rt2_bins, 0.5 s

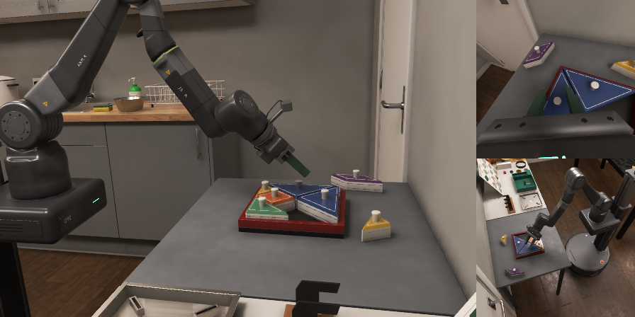R 718 104 99, 62 35 -71, 42 -90 -8, 40. Base. Camera 770 -895 387, -20 95 -25, 98 19 -5

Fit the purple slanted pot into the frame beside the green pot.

0 158 161 128 114 139 71 163 128 128 128
